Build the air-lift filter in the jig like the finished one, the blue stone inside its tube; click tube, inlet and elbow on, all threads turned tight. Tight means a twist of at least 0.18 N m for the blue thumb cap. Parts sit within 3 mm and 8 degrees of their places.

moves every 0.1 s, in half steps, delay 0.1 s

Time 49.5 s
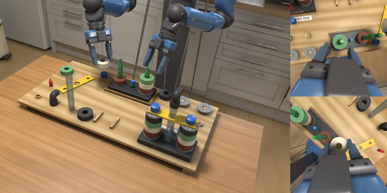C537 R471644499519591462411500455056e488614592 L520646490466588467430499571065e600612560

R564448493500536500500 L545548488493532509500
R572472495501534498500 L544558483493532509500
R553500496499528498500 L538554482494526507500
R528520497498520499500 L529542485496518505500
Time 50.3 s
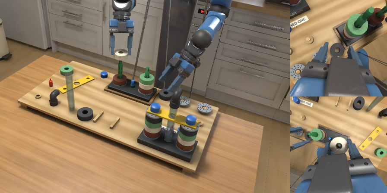C537 R488635498503591458400500491056e488614596 L534661486448582475457500590065e597609574

R502518501
R501538502
R501546502
R499548502
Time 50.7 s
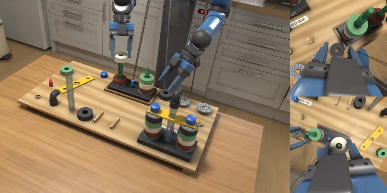C537 R488639498503591458400500491056e488614598 L534661486448582475457500590065e597609574

R500562500
R500574500
R499566502
R499548502
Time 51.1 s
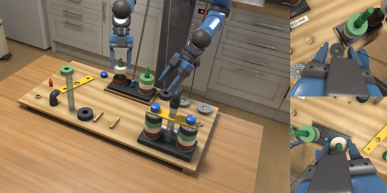C537 R488653498504591458400500491056e488613601 L534661486448582475457500590065e597609574

R500524500
hold
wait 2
R500500500
L500510500
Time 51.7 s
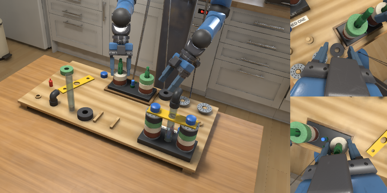C537 R488659498504591458400500491056e488613602 L534661486448582475457500590065e597609574

L500530500
L500542500
L500540500
L502528501
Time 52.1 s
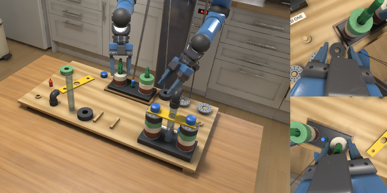C537 R488660498503591458400500491056e488613602 L534667486448582475457500590065e597610573

L502514501
hold
hold
R500500500500500500510 L499498502500500500485
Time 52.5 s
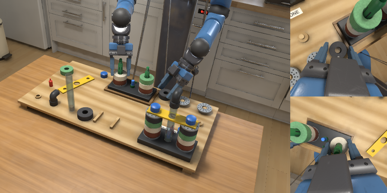C537 R488660498503591458400500491056e488613602 L534671486448582475457500590065e597610573

R500500500500500500509
hold
hold
hold
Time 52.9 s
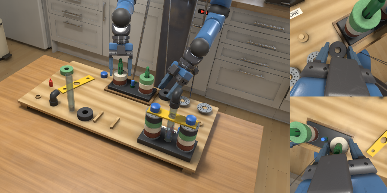C537 R488660498503591458400500491065e488613602 L534671486448582475457500590057e597610573

hold
R501484502 L501484498500498500500
R501462504500502500500 L501460498500492500492
R495438511500508500500 L498434499500486500500
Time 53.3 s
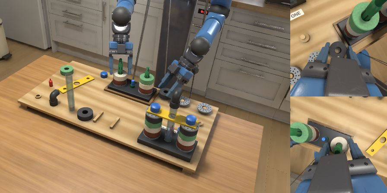C537 R488657498503591458400500491065e488613602 L534668486449582474456500590057e597610573

R486418521500518500500 L494412498500480500500
R471418529500528500500 L490402497500476500500
R455430533500534500500 L486400498500474500500
R438452535501536498500 L472406496500474500500
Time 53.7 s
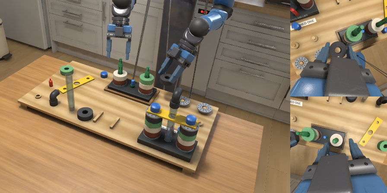C537 R483640503497590458400500507065e488613604 L533649486454582466442500581057e601609574

R424478533500536500500 L455414496500472500500
R417502531500536500500 L438430497499472502500
R409522529502536501500 L423454499499472502500
R405536527502534501500 L429484501502476501500
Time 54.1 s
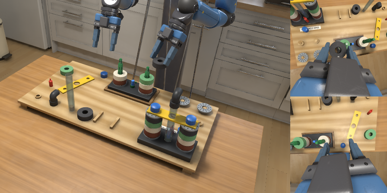C537 R466637511486591460406501534065e491613606 L522632485462582457426501567057e601611563

R406546526500530500500 L452512499502480501500
R409552522499528502500 L477520500499486502500
R414556519499528502500 L494510500
R416558518499526502500
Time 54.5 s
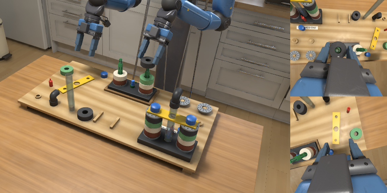C537 R446647516478591464416501555065e494613606 L513633485467582452418500557057e595613554

R418562519501524502500 L502500501
R427558515502520501500
R442548509500516500500
R463530506499510502500 L500500500
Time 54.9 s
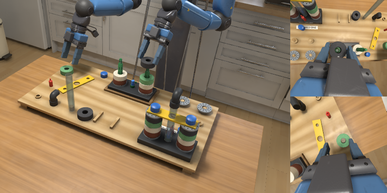C537 R429660519472591469427500568065e494613601 L513633485467582452418500557057e595613554

R484512504
hold
hold
hold
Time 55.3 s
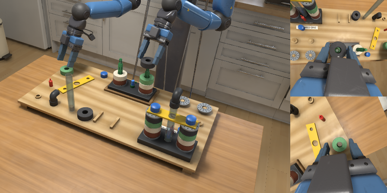C537 R425663520470591470429500570065e493613600 L513633485467582452418500557057e595613554

L501518502
L503536503
L501542502
L502542501
